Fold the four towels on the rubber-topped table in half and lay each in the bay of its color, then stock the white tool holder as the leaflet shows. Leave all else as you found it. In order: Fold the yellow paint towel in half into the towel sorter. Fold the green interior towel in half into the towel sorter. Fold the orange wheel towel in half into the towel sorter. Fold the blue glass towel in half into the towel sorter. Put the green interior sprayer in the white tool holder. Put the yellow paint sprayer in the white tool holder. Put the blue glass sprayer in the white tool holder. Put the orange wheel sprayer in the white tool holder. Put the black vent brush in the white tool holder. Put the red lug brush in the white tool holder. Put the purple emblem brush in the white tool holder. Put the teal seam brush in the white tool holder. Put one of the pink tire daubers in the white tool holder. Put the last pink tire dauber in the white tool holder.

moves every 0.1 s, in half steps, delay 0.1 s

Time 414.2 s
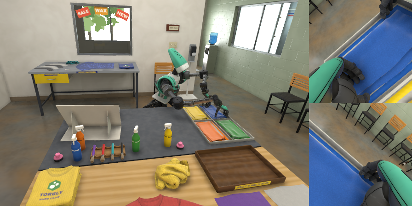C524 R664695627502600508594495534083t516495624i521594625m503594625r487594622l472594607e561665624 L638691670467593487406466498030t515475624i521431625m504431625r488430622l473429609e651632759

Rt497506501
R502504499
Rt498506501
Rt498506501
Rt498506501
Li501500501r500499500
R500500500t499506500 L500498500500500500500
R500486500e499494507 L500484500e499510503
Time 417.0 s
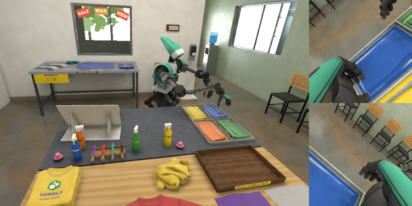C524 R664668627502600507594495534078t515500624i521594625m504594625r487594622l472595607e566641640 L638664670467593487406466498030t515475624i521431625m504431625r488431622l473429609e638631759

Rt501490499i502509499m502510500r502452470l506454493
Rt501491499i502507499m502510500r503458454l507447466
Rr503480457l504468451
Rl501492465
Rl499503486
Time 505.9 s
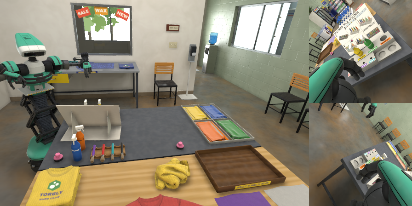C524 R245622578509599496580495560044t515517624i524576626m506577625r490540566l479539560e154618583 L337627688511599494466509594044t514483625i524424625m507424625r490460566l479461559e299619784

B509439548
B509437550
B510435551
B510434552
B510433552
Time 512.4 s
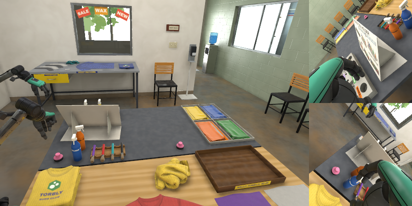C524 R375622431506599508470494595044t515517624i524576626m506577625r490540566l479539560e342618347 L302627554509599509400509499044t514483625i524424625m507424625r490460566l479461559e198619548

hold
hold
hold
hold
hold
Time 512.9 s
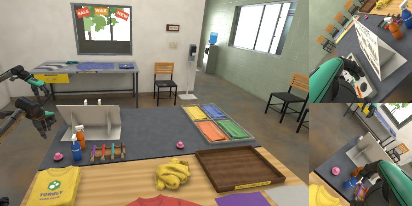C524 R375622431507599508470495595044t515517624i524576626m506577625r490540566l479539560e342618347 L301627555509599509400509499044t514483625i524424625m507424625r490460566l479461559e198619548

hold
hold
R503500495 L503498492
R505500489500502500500 L506496483
R506500483502504501500 L509492470
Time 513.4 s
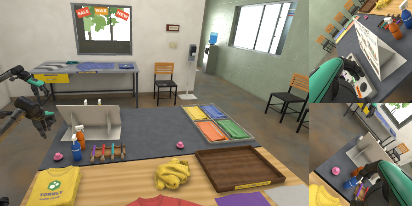C524 R375622431507599508470495595044t515517624i524576626m506577625r490540566l479539560e342618347 L301627554509599509400509499044t514483625i524424625m507424625r490460566l479461559e198619548

R508500477502506501500 L513490461500498500500
R511502467502508501500 L518488450502498501500
R513502461503510499500 L521486440501498503500
R516502456503510499500 L527484432501498503500
R518502450502512501500 L528484426
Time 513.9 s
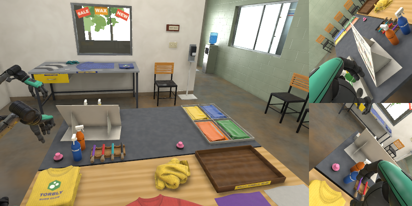C524 R377622423507599509477493597044t515517624i524576626m506577625r490540566l479539560e337616340 L305624541508599510400508497044t514483625i524424625m507424625r490460566l479461559e204620550

R520502446502512501500 L531486425500496500500
R520502446503512499500 L531486425499496502500
R521504445503514499500 L533486426501498503500
R522504443502514501500 L533488429502498501500e570482497
R522502443503512502500 L533492436502498501500
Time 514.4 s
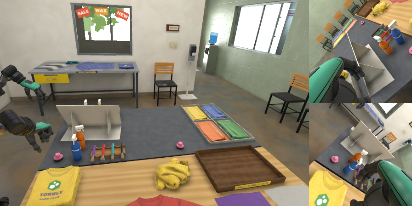C524 R382623408508599510489490599044t515517624i524576626m506577625r490540566l479539560e327609331 L313620520506599511400507495044t514483625i524424625m507424625r490460566l479461559e222619551

R521502445504512500500 L534496443499498502500
R519502448503514499500 L536500447499496502500
R517502451502512501500 L538502451
R517502454502510501500 L542506453502498501500
R517502459502510501500 L548510454502498501500
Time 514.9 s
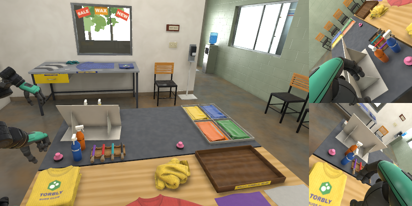C524 R387624393509599513500487599044t515517624i524576626m506577625r490540566l479539560e318604325 L322620505504599511400505492044t514483625i524424625m507424625r490460566l479461559e239616548

R512502465500508500500 L552512452502496501500
R510502473500506500500 L553514453501496503500
R507502481500506500500 L557516455
R505500489 L557518458500496500500
R502500494 L558520461e548492469
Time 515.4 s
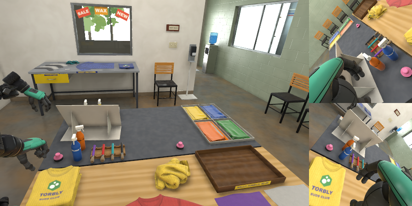C524 R390624386509599513507487599044t515517624i524576626m506577625r490540566l479539560e314602323 L337624492501599512401503489044t514483625i524424625m507424625r490460566l479461559e256614540

L558522464502496501500
L557522465
L557520470500498500500
L554520475500498500500
L551520480
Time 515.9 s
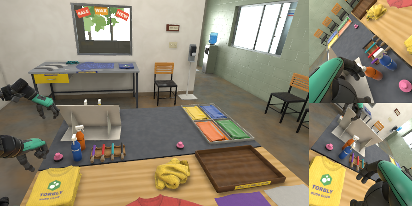C524 R390624385510599513507487599044t515517624i524576626m506577625r490540566l479539560e314602323 L352629482499599513401501486044t514483625i524424625m507424625r490460566l479461559e269613529

L551520483501498498500
L552522485
L555526488500498500500
L557528489
L558528487e527492460
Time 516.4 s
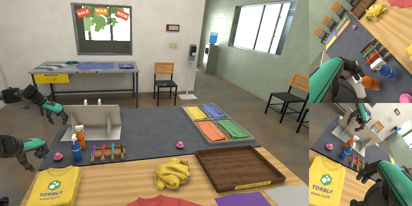C524 R390624385510599512507487599044t515517624i524576626m506577625r490540566l479539560e314602323 L366636477498599513401500484044t514483625i524424625m507424625r490460566l479461559e278613519

L557528489e523480463
L553526491501498498500e519476462
L548526492e520480461
L542522493e520482461
L535518496e513486468
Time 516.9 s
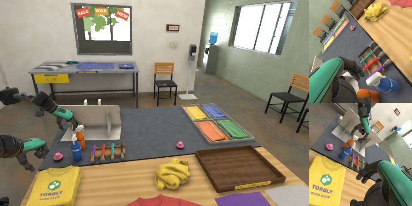C524 R390625385510599512507487599044t515517624i524576626m506577625r490540566l479539560e314602323 L380644474497599514401500483044t514483625i524424625m507424625r490460566l479461559e284609507

L525510497
L515508498
hold
L502500501500500500500
hold
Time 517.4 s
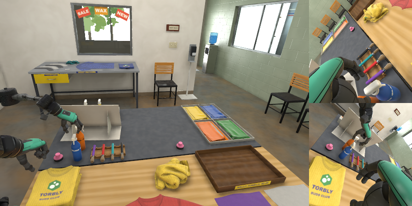C524 R390625385510599513507487599044t515517624i524576626m506577625r490540566l479539560e314602323 L385646473498599514401500483044t514483625i524424625m507424625r490460566l479461559e286608501

hold
L500502500
L500504500500498500500t501498500
L502508501t501499500i500501500m500501500
L502510501500498500500t500498500i500502500m500502500
L500512500t500495499
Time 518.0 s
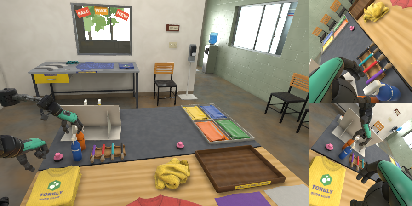C524 R390624385509599513507487599044t515517624i524576626m506577625r490540566l479539560e314602323 L386647473497599514402500482043t515482625i524424625m507424625r490460566l479461559e286608500

L500514500500498500500t500498500i500502500m500502500
L499514502t500495499i499502500m500502500r500500499
L499514502t500501500i500501500r500501500
L500514500t500501500i500501500r500500501
L500514500i500499500r500500501
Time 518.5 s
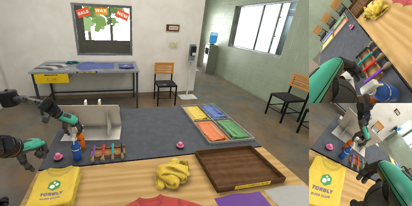C524 R390624385509599513507487599044t515517624i524576626m506577625r490540566l479539560e314602323 L386651473497599514402500481035t515477624i524427625m507427625r490460566l479461559e286610500

L500516500t500496500i500502500m500502500r500500499
L500516500t500499500r500500499
L500514500t500494499i500503500m500503499
L500510500t500501500m500501500
L497508501t500497500m500501500
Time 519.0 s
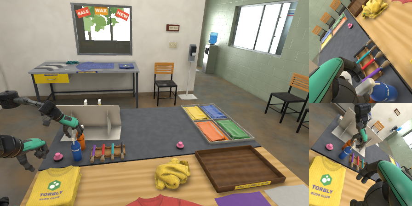C524 R390624385509599513507487599044t515517624i524576626m506577625r490540566l479539560e314602323 L386655473497599514402500481032t515476624i524429625m507429625r490460566l479461559e287612500

L497506501t500502500
L500502500t500501500
hold
Lm500499500
hold
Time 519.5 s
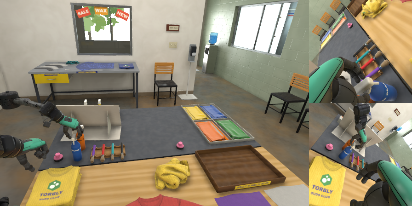C524 R390625385509599513507487599044t515517624i524576626m506577625r490540566l479539560e314602323 L386656473497599514402500481031t515476624i524430625m507430625r490460566l479461559e287613501

Lt500499500i500502500m500502500
Lt500497500m500502500
Lt501486497i499506498m499506498r500499498l500499498
Lt500498500i500501500m500501500r500500501l500499500
Lt501491498i500505499m500505499r500500499l501500499
Lt501485495i499509498m500508498r500500497l501500498
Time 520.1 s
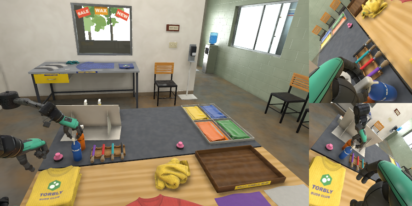C524 R390624385509599513507487599044t515517624i524576626m506577625r490540566l479539560e314602323 L386656473497599514402500481020t515469623i523434625m506434624r490460565l478461558e287613501

Lt503474489i498514496m499513495r500500497
Lt502481492i499510497m499509496r500500497l501500497
Lt502483494i499510497m500509497r500500497
Lt502478491i499513496m500512496l500500498
Lt502476490i498514496m500512495r500500497l500500498
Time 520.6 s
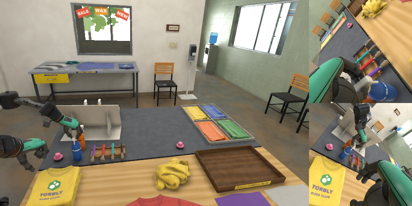C524 R390624385509599513507487599044t515517624i524576626m506577625r490540566l479539560e314602323 L386656473497599514402500481013t516465622i523437624m506437624r491460561l479461555e287613501

Lt503474488i498515495m499514494l500500498
Lt503473488i498515495r500499497l500499498
hold
hold
Lr499499499l500499499
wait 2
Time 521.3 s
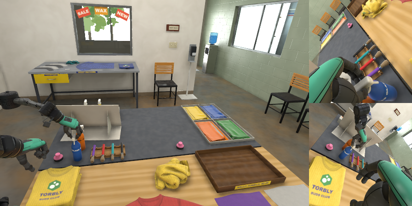C524 R390624385510599513507487599044t515517624i524576626m506577625r490540566l479539560e314602323 L386656473497599514402500481012t516465623i524438625m506438624r490458556l478459551e287613501

Lr500498499l500499500
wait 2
L499498502
L497494501
L496488500
L496480500
L496476500
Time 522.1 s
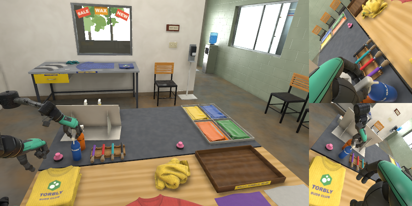C524 R390625385509599513507487599044t515517624i524576626m506577625r490540566l479539560e314602323 L385655473497599514402500481012t516465623i524438625m506438624r490457556l478458551e286613501

R497498501 L494474498
L494474498
L494476498
L494478498e499484502
L497478498e497484501
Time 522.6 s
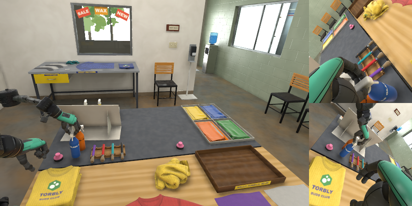C524 R390624385509599513507487599044t515517624i524576626m506577625r490540566l479539560e314602323 L384649473497599514402500481012t516465623i524438625m506438624r490457556l478458551e286610502

L497484498
L496490500
hold
hold
hold
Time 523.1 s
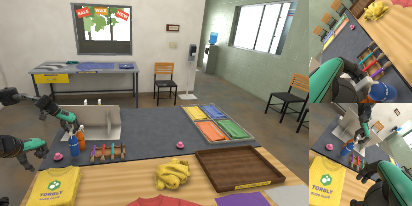C524 R390624385509599513507487599044t515517624i524576626m506577625r490540566l479539560e314602323 L383647473497599514402500481012t516465623i524438625m506438624r490457556l478458551e285608503

L496494500
L489492498
L481488500e487484520
L473484502500502500500e482474529
L466482502e480476532
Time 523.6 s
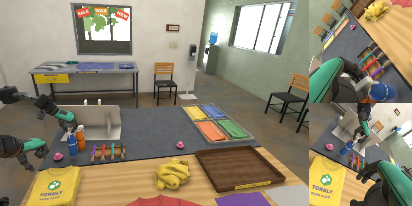C524 R390625385509599513507487599044t515517624i524576626m506577625r490540566l479539560e314602323 L381645473498599514402500481012t516465623i524438625m506438624r490457556l478458551e284606505

L460480500
L454476502499502502500
L450474501
L447476502500504500500
L447476502
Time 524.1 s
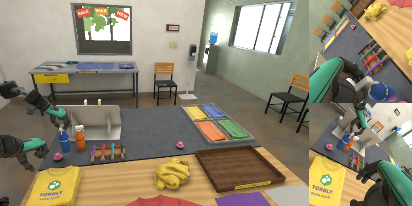C524 R390624385509599513507487599044t515517624i524576626m506577625r490540566l479539560e314602323 L369640474498599514401500483012t516465623i524438625m506438624r490457556l478458551e279602515

R500498504 L447476502499502502500
R499498509500498500500 L448478503499502502500
R498500518499496502500 L450482504499504502500
R496500528499496502500 L452484505
R497500538499494502500 L454488506500504500500
